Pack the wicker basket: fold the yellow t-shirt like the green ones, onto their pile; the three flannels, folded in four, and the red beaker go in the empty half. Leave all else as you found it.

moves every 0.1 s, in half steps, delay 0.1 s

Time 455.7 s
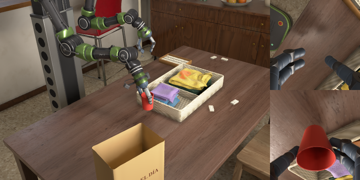C530 R505685547526596510465500594051t500466645i512534646m488535647e410636601 L510678678510599490598488484036t500527645i512474646m488474647e412641726

R504462496498542500500
R504470496498542500500
R504476498500542500500
R506478497500540500500
R504480496500540500500
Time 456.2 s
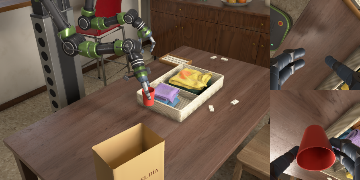C530 R506678546528596502494500600051t500466645i512534646m488535647e413634602 L510678678510599490598488484036t500527645i512474646m488474647e412641726

R504484496500540500500
R504486496500542500500
R506486495500542500500
R506488495500542500500
R506488495500540500500
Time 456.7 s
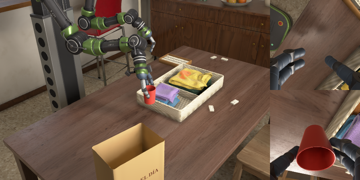C530 R507675544527596493523500597051t500466645i512534646m488535647e418632601 L510678678510599490598488484036t500527645i512474646m488474647e412641726

R506492495500538500500
R504494496500534502500
R502496498500528500500
R502498498500520500500
hold
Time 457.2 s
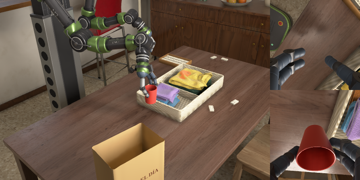C530 R509674543524596487546500589051t500466645i512534646m488535647e424628600 L510678678510599490598488484036t500527645i512474646m488474647e412641726

hold
R498498500500502500500
hold
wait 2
B504502504
B514508514
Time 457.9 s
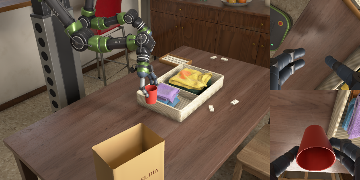C530 R509674543524596486550500587051t500466645i512534646m488535647e425627600 L510678678510599490598488484036t500527645i512474646m488474647e412641726

B528517527
B539525537
B543528541
B540526538
B530519529
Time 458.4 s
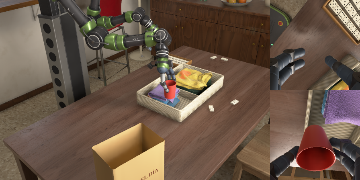C530 R538674554525596489541500591051t500466645i512534646m488535647e449627603 L526678689511599492599488493036t500527645i512474646m488474647e424641727

B515509515
hold
hold
hold
hold
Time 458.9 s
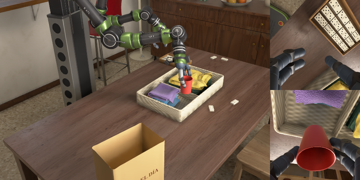C530 R553673562526596490536500593051t500466645i512534646m488535647e461628606 L533677696512599492599488498036t500527645i512474646m488474647e429641729

hold
hold
R498496502
hold
hold
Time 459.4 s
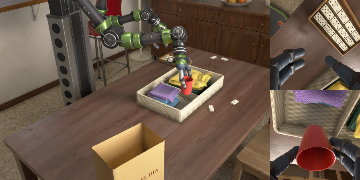C530 R554674562525596490536500593051t500466645i512534646m488535647e462627606 L535678696511599492599489498036t500527645i512474646m488474647e430641728

hold
hold
hold
R498504500
R496508500
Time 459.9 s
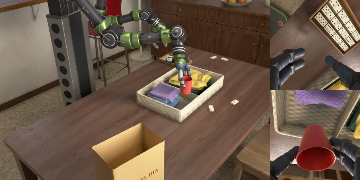C530 R554674562526596490536500593051t500466645i512534646m488535647e462627606 L534678695511599492599488498036t500527645i512474646m488474647e430641728

R494518503
R494526503
R496536502
R496542500
R496544500
